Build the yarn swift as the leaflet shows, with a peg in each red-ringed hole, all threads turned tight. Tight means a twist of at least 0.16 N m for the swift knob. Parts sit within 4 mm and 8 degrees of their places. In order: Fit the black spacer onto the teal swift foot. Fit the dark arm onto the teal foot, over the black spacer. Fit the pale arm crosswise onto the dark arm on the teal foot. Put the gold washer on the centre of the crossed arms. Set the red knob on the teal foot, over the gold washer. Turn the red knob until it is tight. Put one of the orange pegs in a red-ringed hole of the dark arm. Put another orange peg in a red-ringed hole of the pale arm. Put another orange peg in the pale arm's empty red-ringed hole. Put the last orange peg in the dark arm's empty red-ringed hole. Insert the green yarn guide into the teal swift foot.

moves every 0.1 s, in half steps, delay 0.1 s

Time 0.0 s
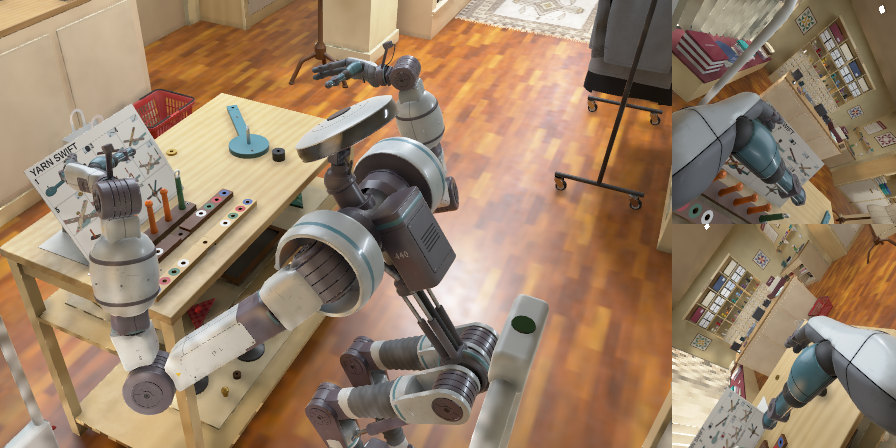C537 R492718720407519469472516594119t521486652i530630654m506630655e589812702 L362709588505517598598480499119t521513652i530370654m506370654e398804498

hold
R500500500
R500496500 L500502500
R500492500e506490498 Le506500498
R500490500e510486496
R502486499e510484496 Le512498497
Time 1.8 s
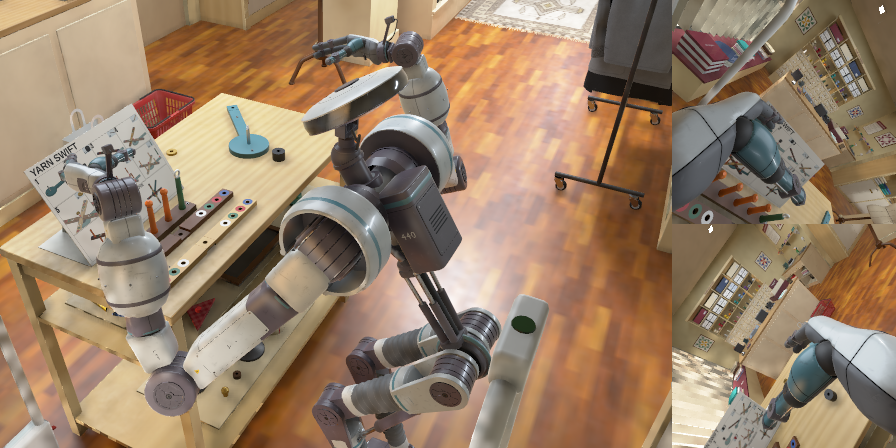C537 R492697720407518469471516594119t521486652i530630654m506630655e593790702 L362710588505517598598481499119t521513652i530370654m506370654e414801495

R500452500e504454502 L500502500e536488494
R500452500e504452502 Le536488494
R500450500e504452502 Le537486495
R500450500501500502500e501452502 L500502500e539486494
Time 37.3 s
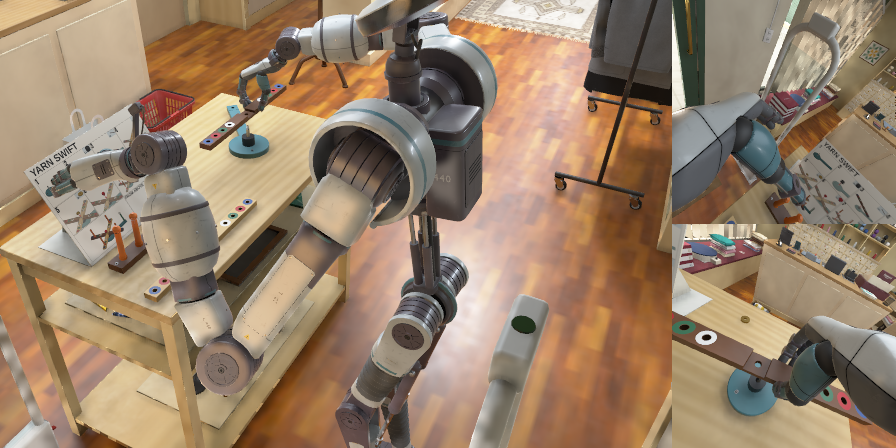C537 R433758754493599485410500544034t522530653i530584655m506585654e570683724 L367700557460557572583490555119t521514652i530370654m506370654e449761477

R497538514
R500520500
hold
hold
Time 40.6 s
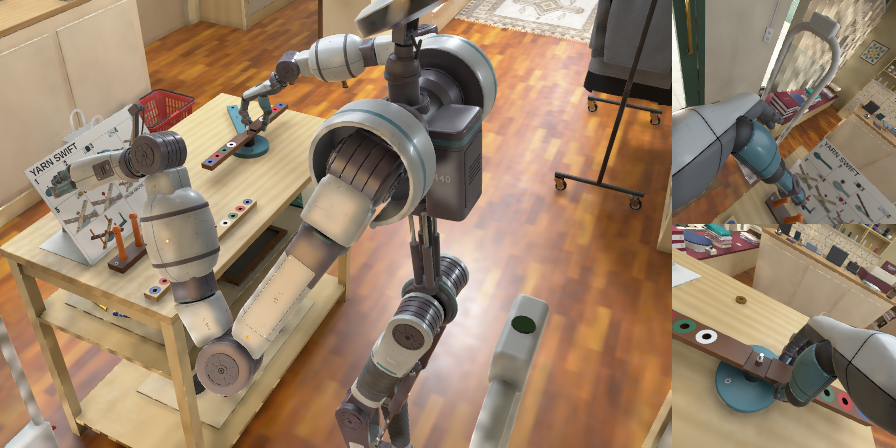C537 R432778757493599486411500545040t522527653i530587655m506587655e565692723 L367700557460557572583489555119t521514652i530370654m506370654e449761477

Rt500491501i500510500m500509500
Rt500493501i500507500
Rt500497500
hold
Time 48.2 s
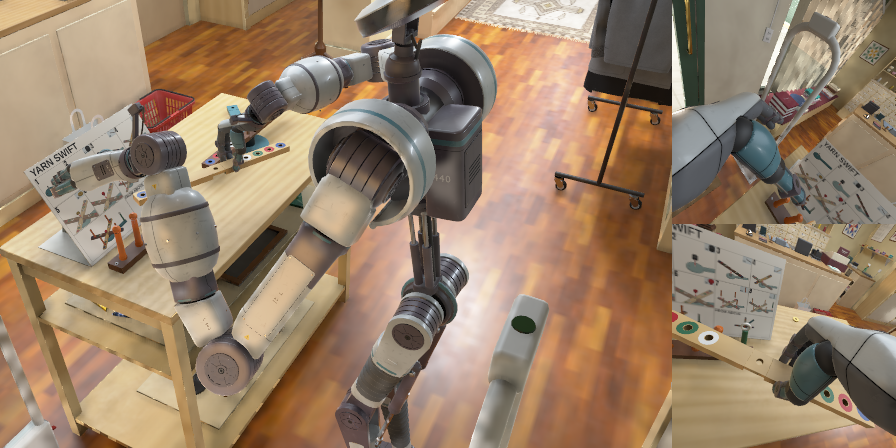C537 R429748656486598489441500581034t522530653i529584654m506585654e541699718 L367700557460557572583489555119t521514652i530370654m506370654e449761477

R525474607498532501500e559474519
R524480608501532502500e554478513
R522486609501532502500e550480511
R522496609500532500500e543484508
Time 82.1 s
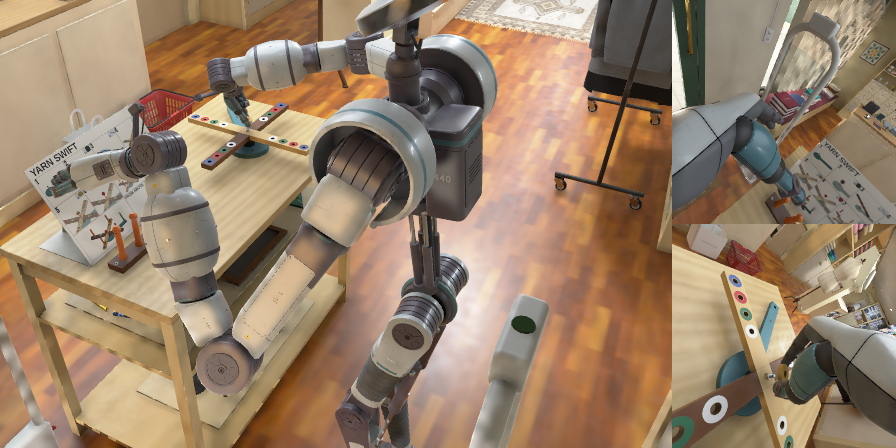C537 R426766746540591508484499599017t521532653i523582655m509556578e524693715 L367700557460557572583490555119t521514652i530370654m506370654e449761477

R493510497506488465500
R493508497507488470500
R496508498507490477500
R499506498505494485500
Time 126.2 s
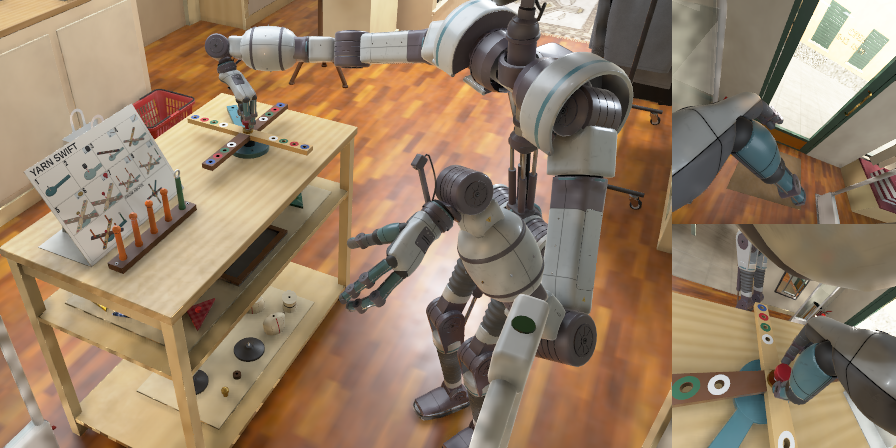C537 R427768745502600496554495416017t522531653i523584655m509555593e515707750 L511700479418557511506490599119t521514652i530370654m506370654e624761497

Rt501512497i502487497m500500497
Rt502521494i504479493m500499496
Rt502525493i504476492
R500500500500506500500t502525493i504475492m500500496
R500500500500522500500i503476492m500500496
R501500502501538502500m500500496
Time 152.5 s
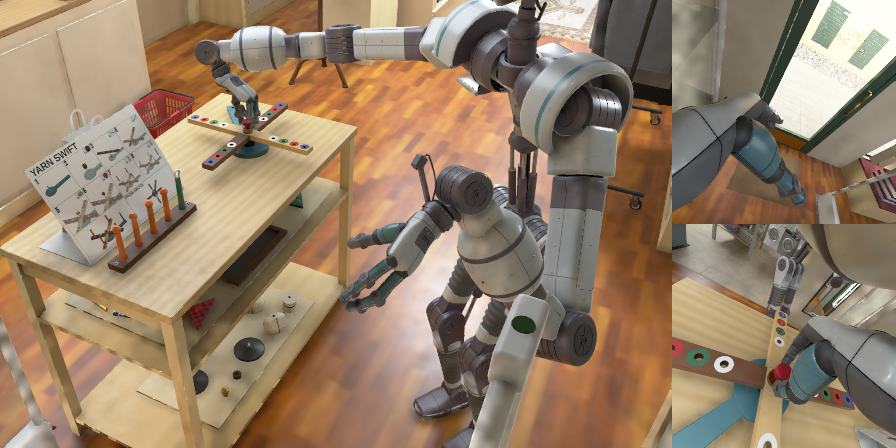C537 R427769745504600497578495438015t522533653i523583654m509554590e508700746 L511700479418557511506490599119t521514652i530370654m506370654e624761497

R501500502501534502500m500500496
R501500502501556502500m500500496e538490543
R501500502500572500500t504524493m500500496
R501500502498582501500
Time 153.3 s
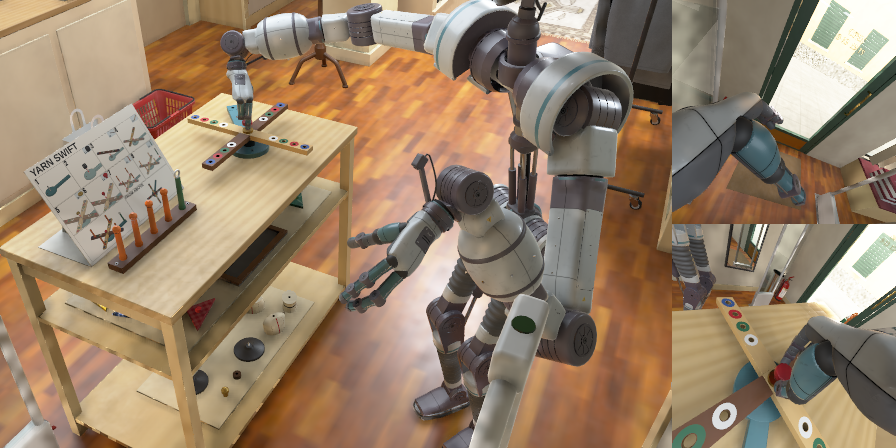C537 R427769745501600496504496400014t520533653i524582654m509554580e526691764 L511700479418557511507489599119t521514652i530370654m506370654e624761497

R501500502497558503500
R501500502499536503500
hold
R500500500498504501500
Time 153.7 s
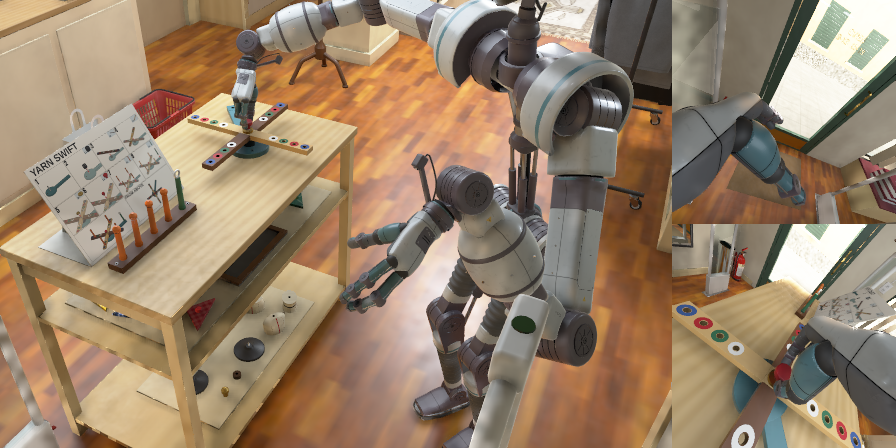C537 R427769745499600496470496405015t521533653i523582654m509555579e534676772 L511700479418557511507489599119t521514652i530370654m506370654e624761497

Rt505524493m500501499
hold
Rt504522494i503479494
R500500500500498500500t502510498i501491498
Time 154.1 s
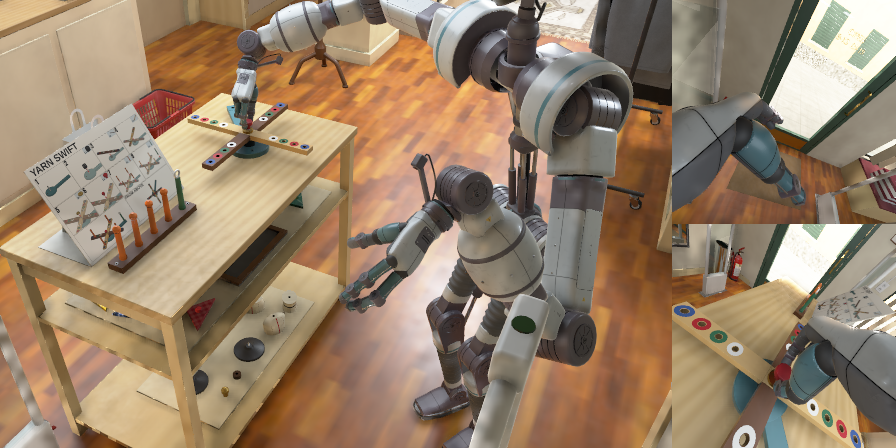C537 R427769745499600495469495405016t521533653i523582654m509556578e535675772 L511700479418557511506490599119t521514652i530370654m506370654e624761497

R500500500500496500500t499500500i500501500m500499501
R500500500500492500500t500499500
R500500500500486500500
R500502500500468500500t500499500i500500499
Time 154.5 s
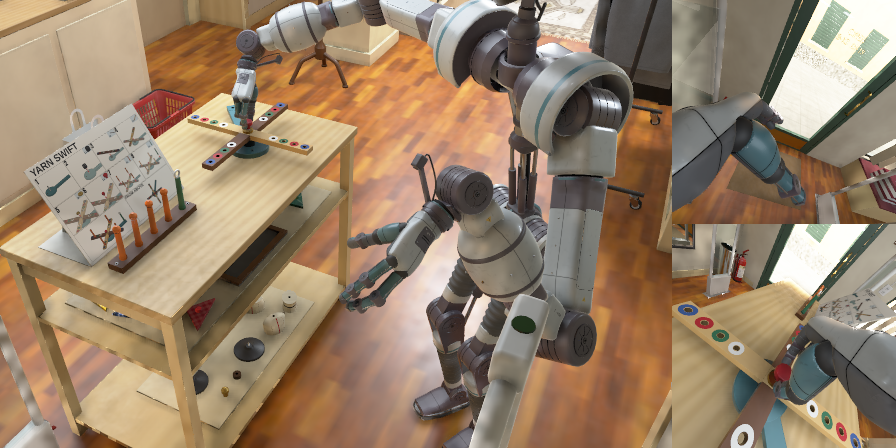C537 R427769745499600495474495404018t521531653i523585655m509555579e534676772 L511700479418557511507490599119t521514652i530370654m506370654e624761497

R500502500502446499500t500498500i500501500e464574467
R498502501502432499500t500496500i500503500
R496500500501426497500i500504500
R497502499501422497500
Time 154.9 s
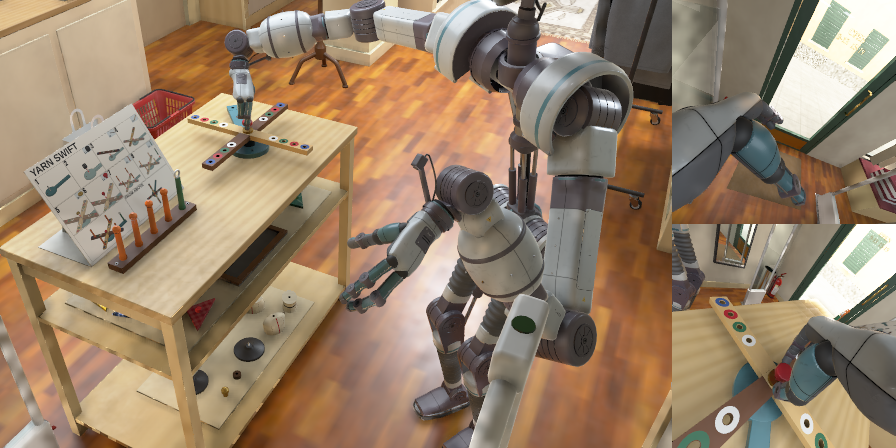C537 R427769746500600495518495402023t521528653i523588654m509555579e525693763 L511700479418557511506490599119t521514652i530370654m506370654e623761497

R499500496501414497500i500501500m500499504
R500500496504412499500m500500507
R500498496504424499500m500499509
R499498498504442499500m500500508
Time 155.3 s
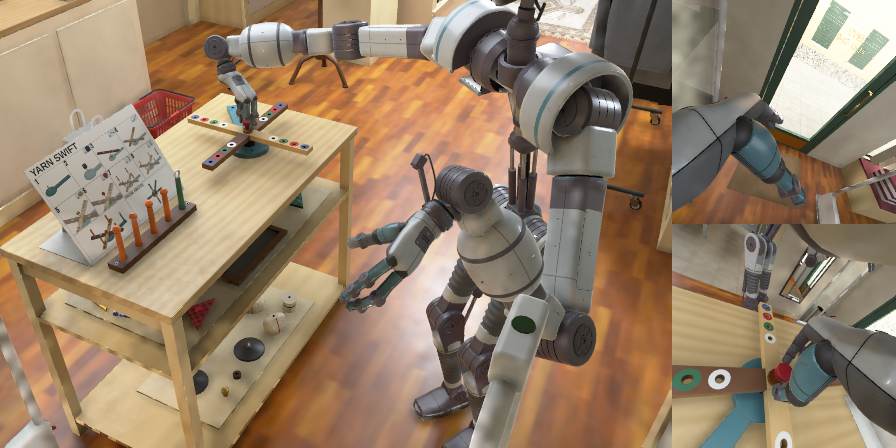C537 R427769745502600495564495423024t521527653i523589654m509554585e513700752 L511700479419557511506490599119t521514652i530370654m506370654e623761497

R500498500503468497500m500500506
hold
R501502502502498499500
Rm499500501
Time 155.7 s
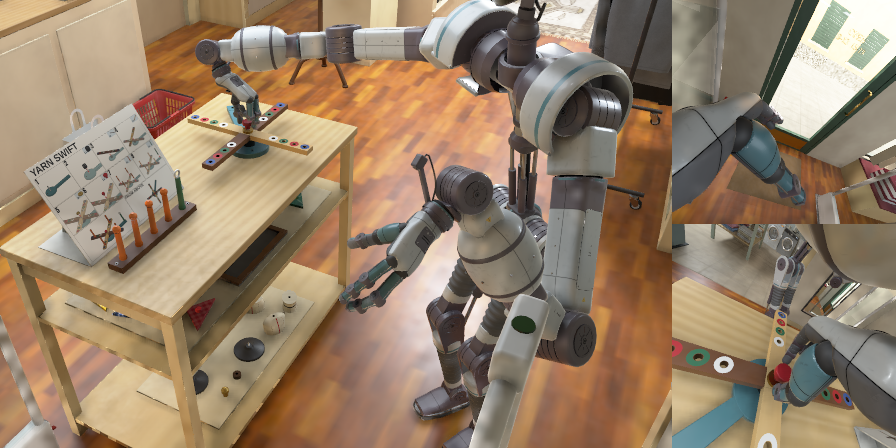C537 R427769745503600497578495437024t521527653i523589654m509554592e508700747 L511700479418557511506490599119t521514652i530370654m506370654e623761497

R500500500i499501500
Rt500501500i499500500m500500501
Rt500505500i500497500
Ri501493500
Rt500504500i500496500
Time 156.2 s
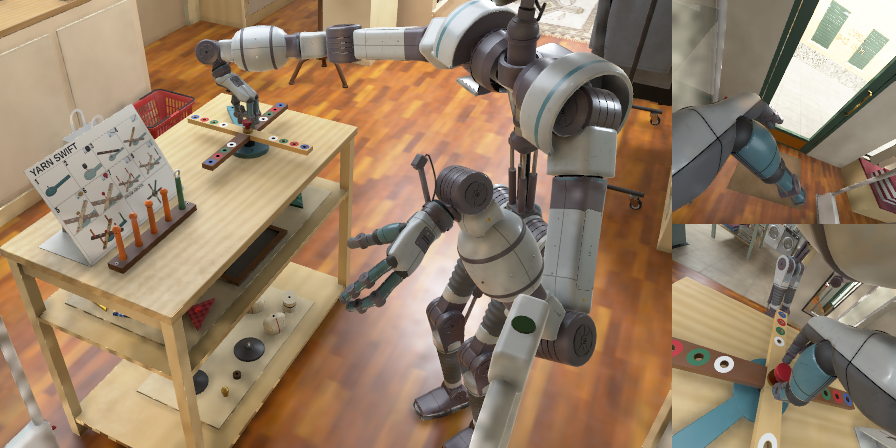C537 R427769745503600497578495437021t521530653i522587654m509554593e508700747 L511700479418557511506490599119t521514652i530370654m506370654e623761497

Rt500499500i500496500
Rt500503500
Rt502513497i502488497m500500497
Rt502522494i503479494m500499496
Rt503524493i504477493
R500500500500514500500t502525493i504476493m500500496
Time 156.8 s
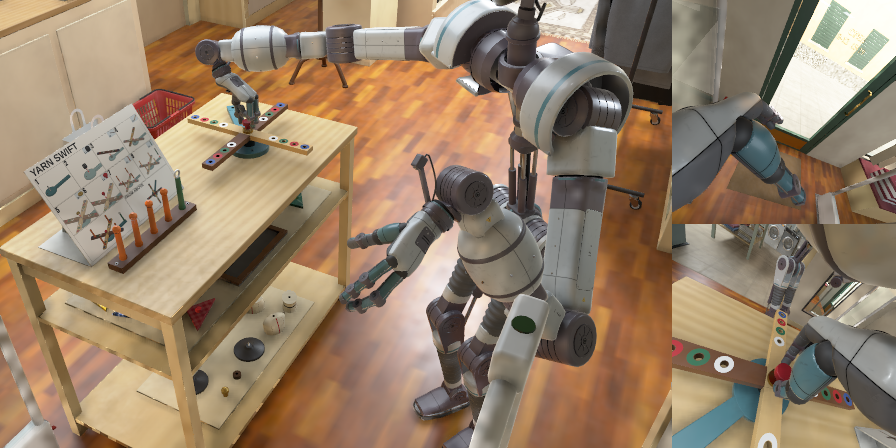C537 R427769745503600497578495437014t521533653i523583654m509554590e508700747 L511700479418557511506490599119t521514652i530370654m506370654e623761497

R500500500500534500500t502524493m500500496
R501500502500556500500m500500496e536490540
R501500502500574500500m500500496
R501500504498582501500
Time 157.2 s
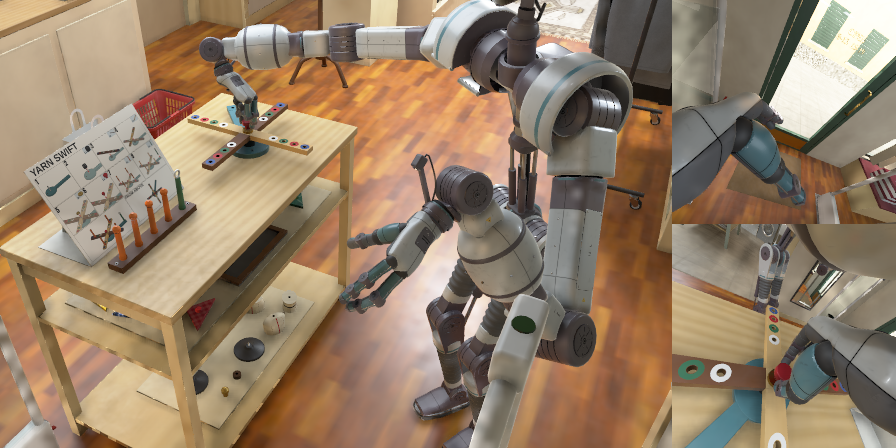C537 R427769745503600497563496422014t520533653i524582654m509554586e512700750 L511700479418557511507489599119t521514652i530370654m506370654e623761497

R501500502499584503500t504524493m500500496e579446577
R501500502499584503500
R501500502499584503500
R501500502497572503500i503477493m500501498
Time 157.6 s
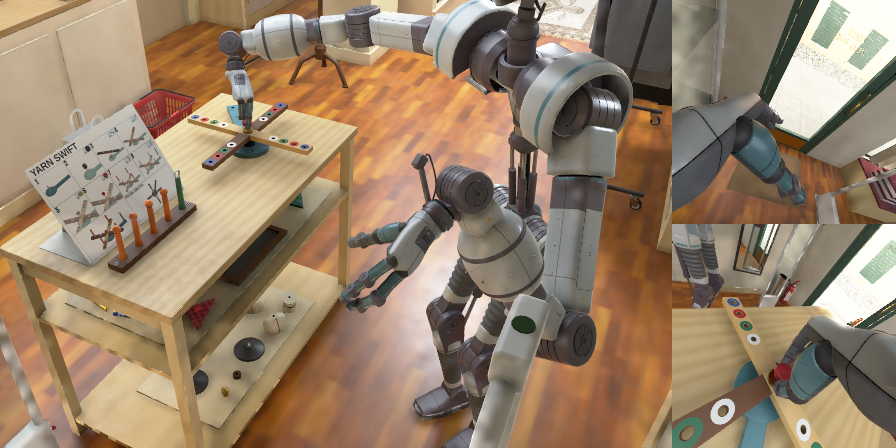C537 R427769745501600497510496401014t520533653i523582654m509554581e526690765 L511700479418557511507490599119t521514652i530370654m506370654e623761497

R501500502497556503500
R501500502499532503500
Rt505523493m500501499
hold
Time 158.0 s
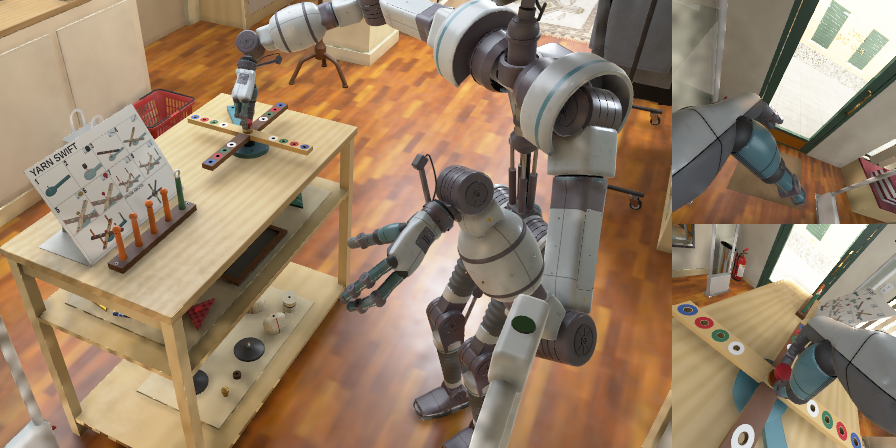C537 R427769745499600496471496405015t520533653i523582654m509555579e534675772 L511700479418557511507489599119t521514652i530370654m506370654e624761497

hold
R500500500500498500500t503518495i503482495
R500500500500496500500t501507499i501493499
R500500500500490500500t499500500i499500500
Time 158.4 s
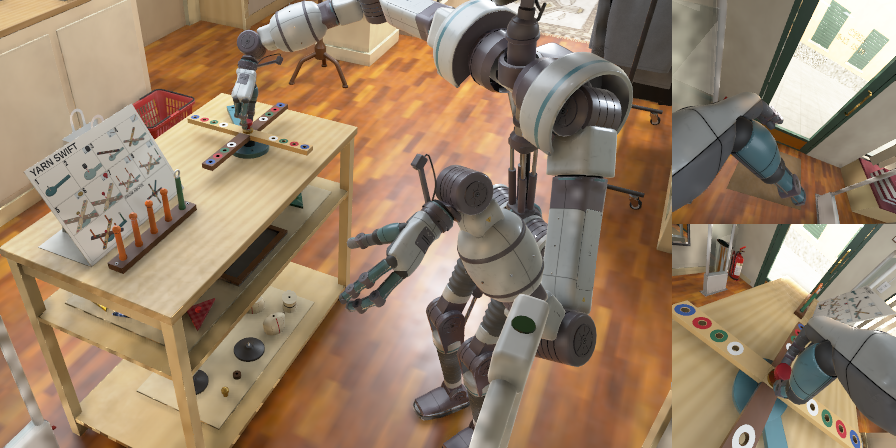C537 R427769745499600496471495405015t521533653i523583654m509555578e534675772 L511700479418557511506490599119t521514652i530370654m506370654e623761497

R500500500500480500500t500499500i500501500
R500502500500462500500
R500502500499442498500t500499500i500500499
R498502501501430497500t500498500i500501500
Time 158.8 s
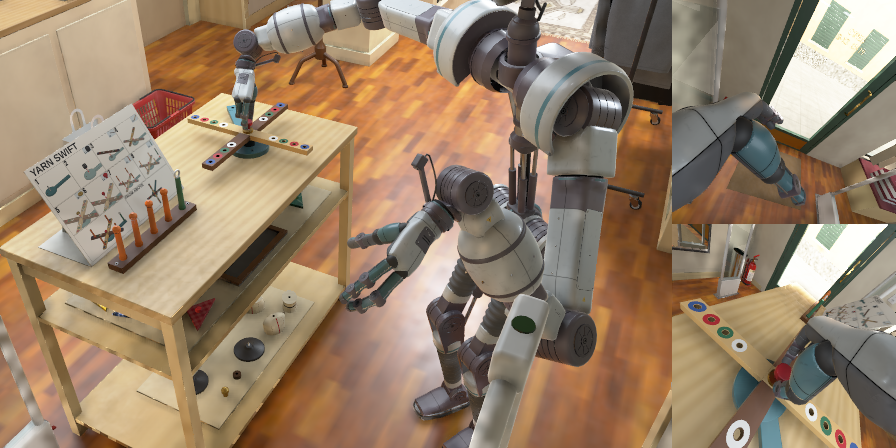C537 R427769745499600495485495401018t521531653i523585655m509555578e532681770 L511700479418557511507490599119t521514652i530370654m506370654e623761497

R497502499501424497500t499496500i499503500
R499500496501418497500i500503500
R499500496501412497500t500498500
R499498496504414499500t500499500m500499505
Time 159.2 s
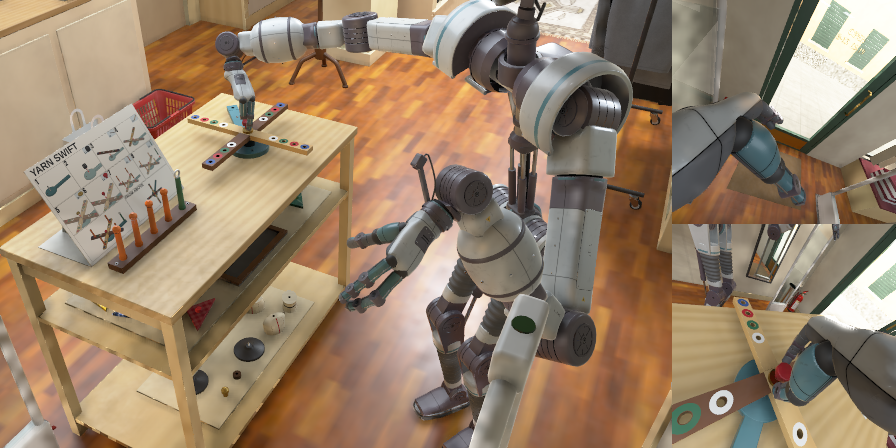C537 R427769746501600494536494407023t521528653i522588655m509555578e520697758 L510700479419557511506490599119t521514652i530370654m506370654e623761497

R499498496504430499500m500500507
R499498498504452499500m500501509
R501500502504474499500m500500508
Rm500499506
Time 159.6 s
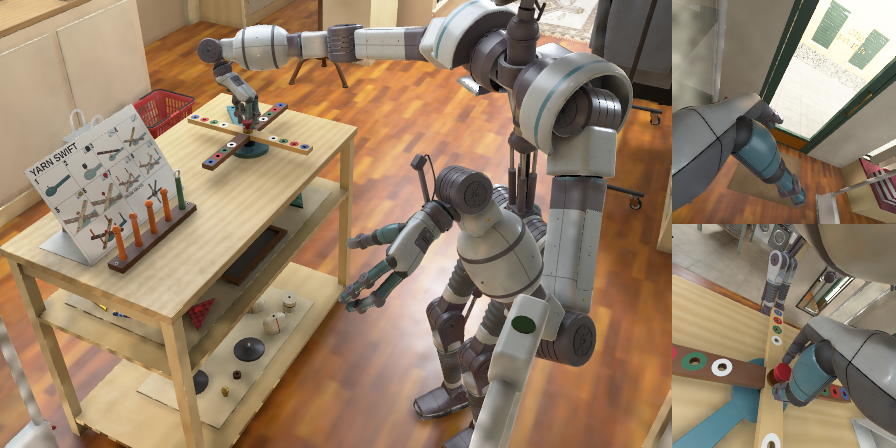C537 R427769745503600496577495436024t521527653i522589654m509555587e508701747 L510700479418557511506490599119t521514652i530370654m506370654e623761497

Rm500499504
R500500500
Rt501502500i500499500m500500502
Rt500505500i500496500
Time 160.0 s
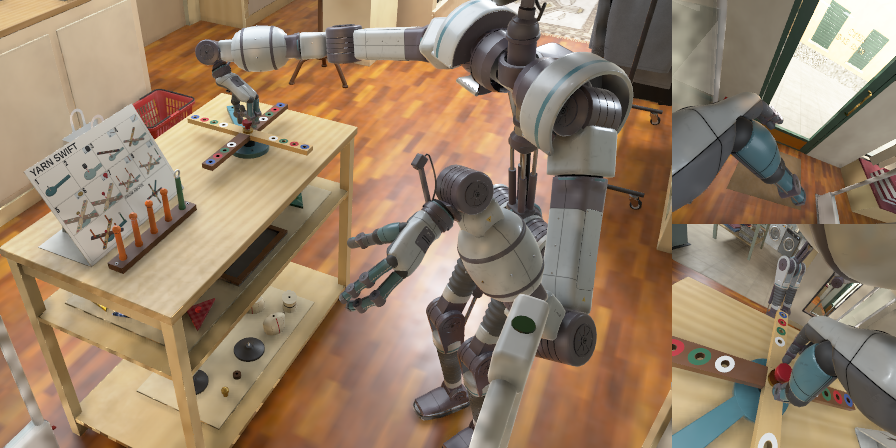C537 R427769745503600497578496438024t521527653i522589655m509554592e508701747 L511700479418557511506490599119t521514652i530370654m506370654e624761497

hold
Rt500504500i500496500
Rt500499500i500496500
Ri500496500
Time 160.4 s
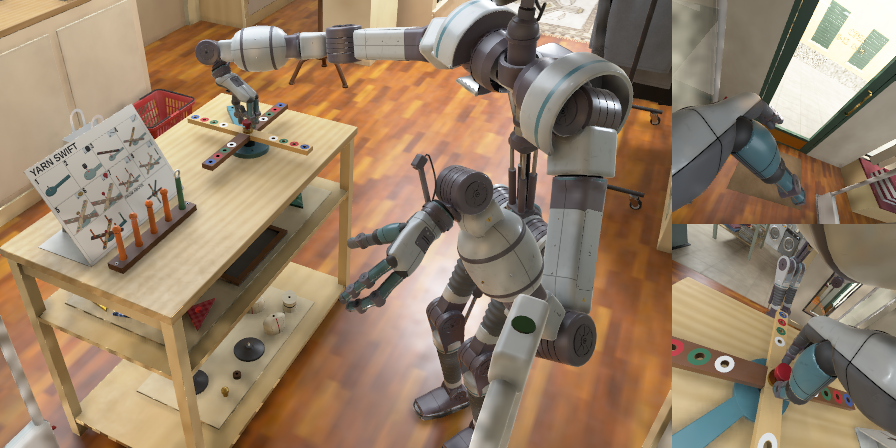C537 R427769745503600497578496438018t521530653i523584655m509554593e508700747 L511700479418557511506490599119t521514652i530370654m506370654e624761497

Rt501506499i501494499m500500499
Rt502517496i502485496m500500496
Rt503525493i504477493
Rt503525493i504477493m500500496
R500500500500506500500t502525493i504476492m500500496
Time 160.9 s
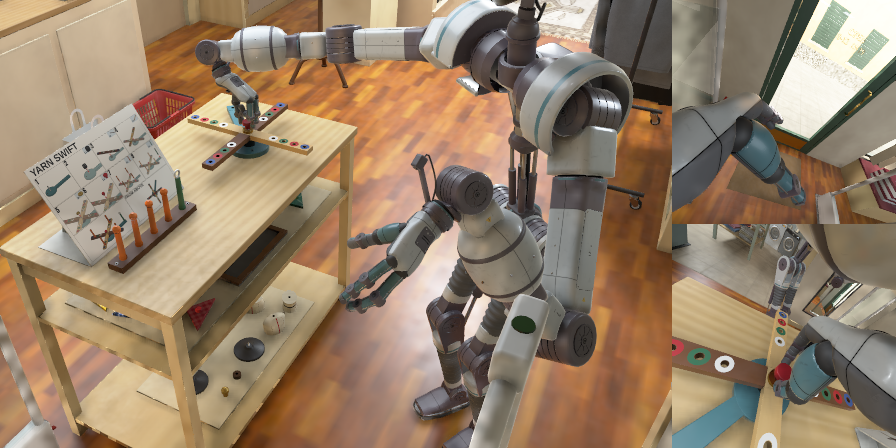C537 R427769745503600497578496438015t521533653i523583655m509554589e508700746 L511700479418557511506490599119t521514652i530370654m506370654e624761497

R500500500500520500500m500500496e509494512
R501500502500540500500m500500496
R501500502500562500500m500500496
R501500502498576501500
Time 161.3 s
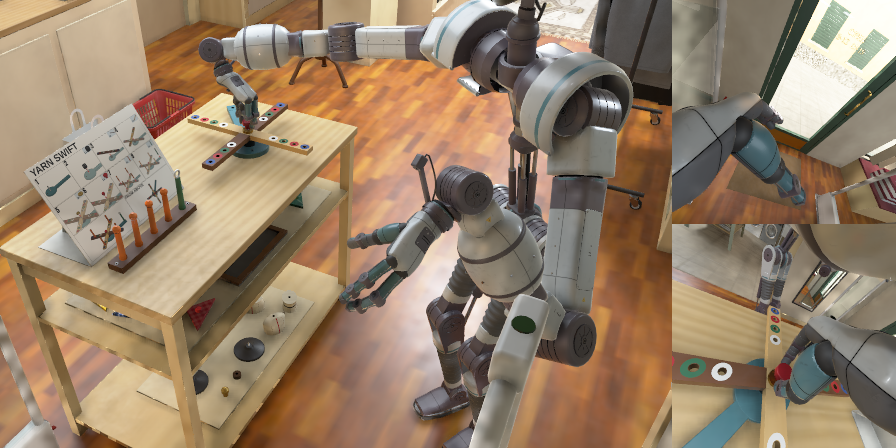C537 R427769745503600497565496424014t520533653i523583654m509554584e510700749 L511700479418557511507489599119t521514652i530370654m506370654e623761497

R501500502499582503500t504524493m500500496
R501500502499582503500e577442578
R501500502497582503500
R501500502497582503500m500501498
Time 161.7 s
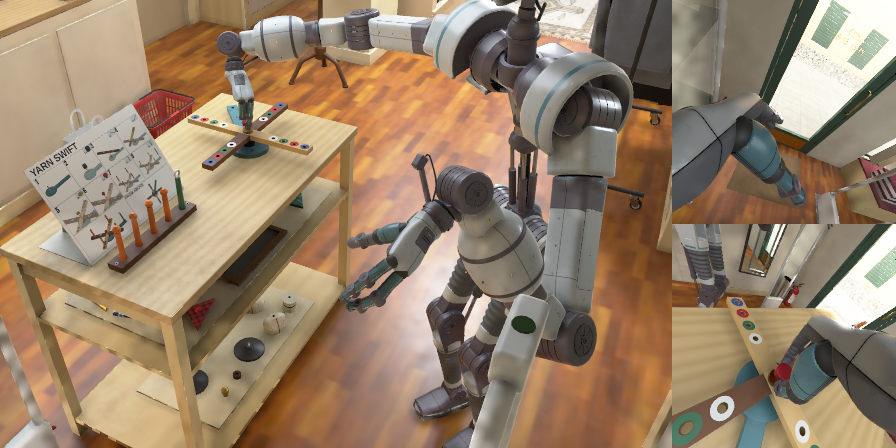C537 R427769745501600497507496400015t520533653i523583654m509554580e527690765 L511700479418557511507489599119t521514652i530370654m506370654e624761497

R501500502496568501500
R501500502498550501500
R500500500499528503500
R500500500
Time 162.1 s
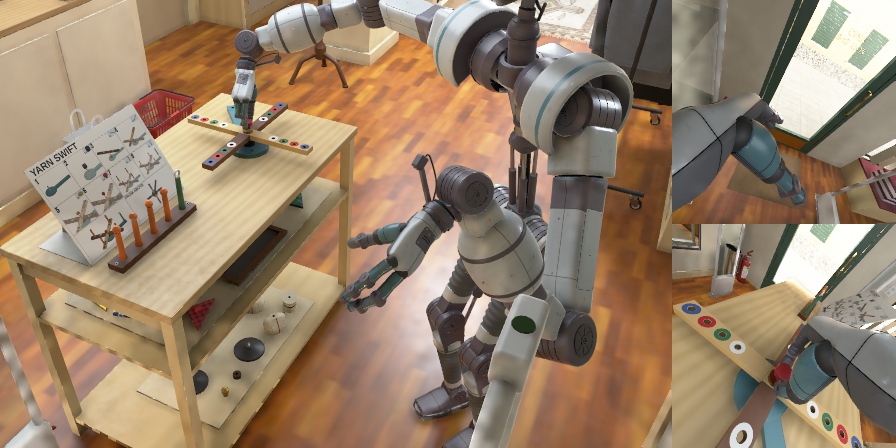C537 R427769745500600496472496404015t520533653i523583654m509555578e534678772 L511700479418557511507489599119t521514652i530370654m506370654e624761497

hold
R500500500498500501500
hold
hold
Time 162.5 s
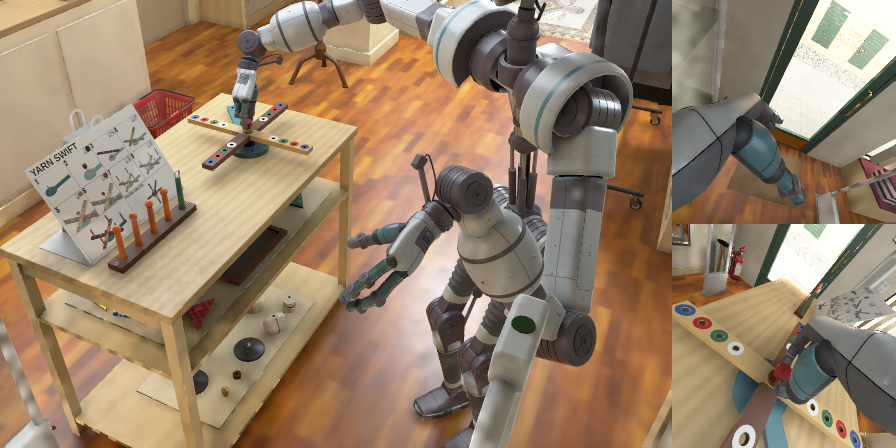C537 R427769745499600495470495405015t521533653i523582654m509555578e535675772 L511700479418557511506490599119t521514652i530370654m506370654e623761497

R500500500500498500500t503518496i502483496
R500500500500496500500t501505499i501495499
R500500500500490500500t500499500i500501500
R498502501500480500500
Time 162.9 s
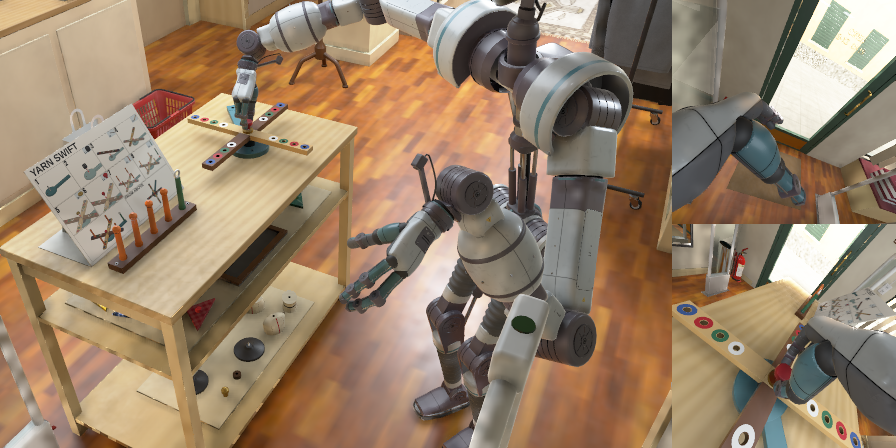C537 R427769745499600495472495404016t521532653i523583655m509555578e535675772 L511700479418557511507490599119t521514652i530370654m506370654e623761497

R498502501500460500500t500499500
R497502499499442498500i500500499
R499502498501430497500t500497500i500502500
R499502498501424497500t500496500i500503500
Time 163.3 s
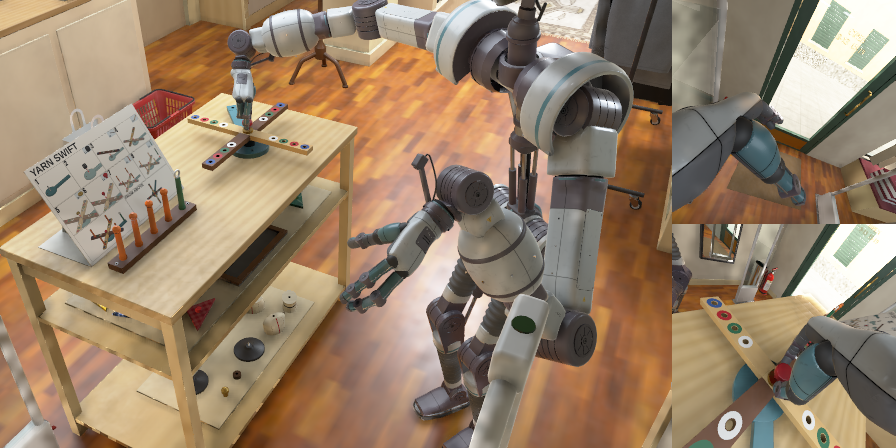C537 R427769745500600494509494401019t521531653i523586654m509555578e527692765 L511700479418557511506490599119t521514652i530370654m506370654e623761497

R499500498502420499500
R499500498504414499500m500500501
R499498498504414499500m500499507
R499498496503428497500i499501500m500498509
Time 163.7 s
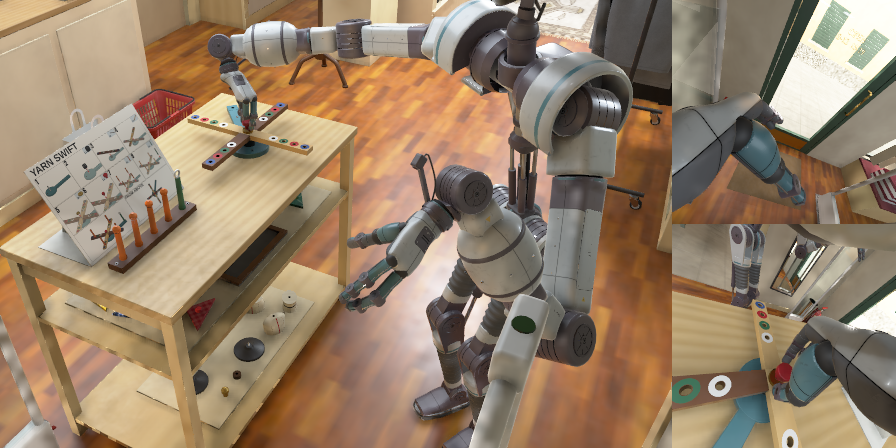C537 R427769745501600495562495422024t521527653i523588655m509555580e513700751 L511700479418557511506490599119t521514652i530370654m506370654e623761497

R499498498503450497500m500498509e462496463
R500500500503474497500m499500507
R501498502m499501505
hold
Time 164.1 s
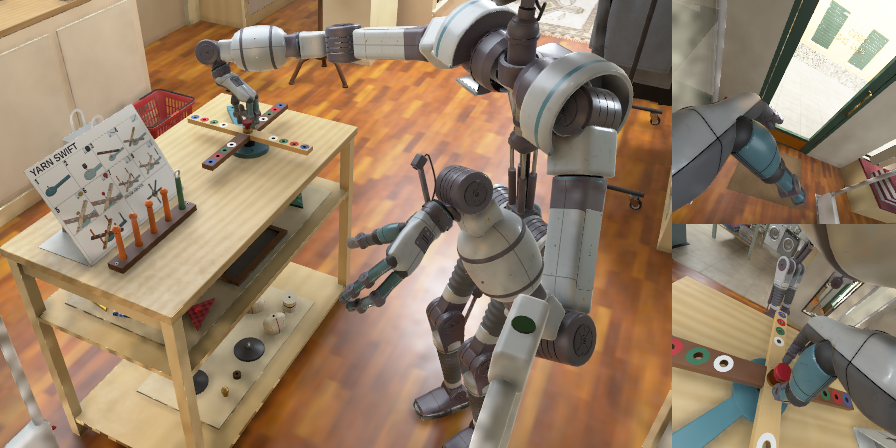C537 R427769745504600496579495438023t521527653i522589655m509553590e508700747 L511700479418557511506490599119t521514652i530370654m506370654e623761497

Rm500501502
Rt501502500i500498500
Rt501505500i501496500
hold
Rt500504500i500496500
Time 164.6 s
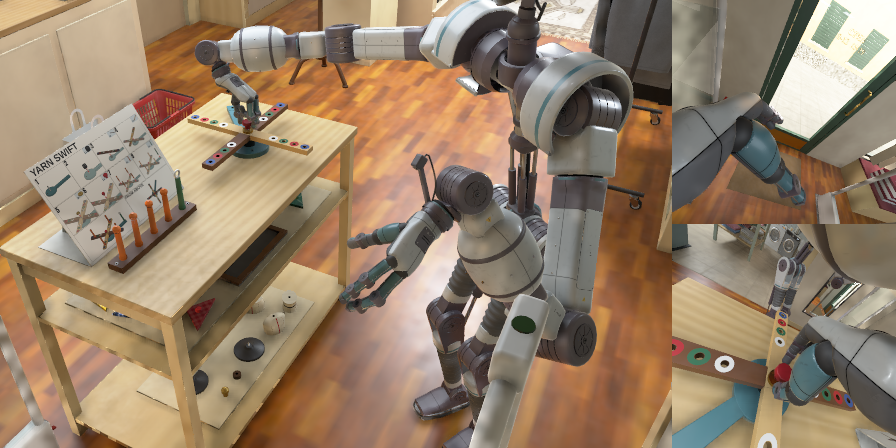C537 R427769745504600497578495438020t521530653i523587655m508554593e508700746 L511700479418557511506490599119t521514652i530370654m506370654e624761497

Rt500498500i500496500
Ri500496500
Rt500502500i500499500
Rt501513498i501490498m500500498
Rt502522494i503481494m500499496
